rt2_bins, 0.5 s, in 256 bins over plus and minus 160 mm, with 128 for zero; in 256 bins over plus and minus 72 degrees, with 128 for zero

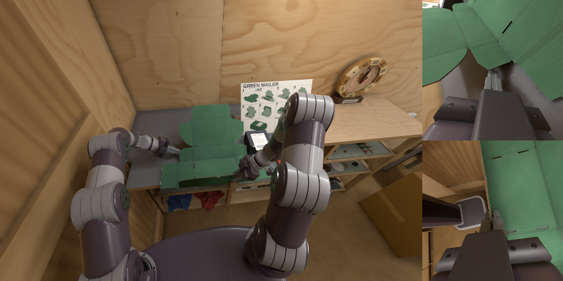R 356 -187 947, 4 61 -79, 100 -8 -1, 7. L 575 61 932, 5 -77 -64, -43 56 -71, 0. Base. Camera 20 -15 1613, 65 -13 -75, -19 -98 0

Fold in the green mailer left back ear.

0 128 128 128 128 128 128 255 89 100 158 140 108 107 255 128 128 128
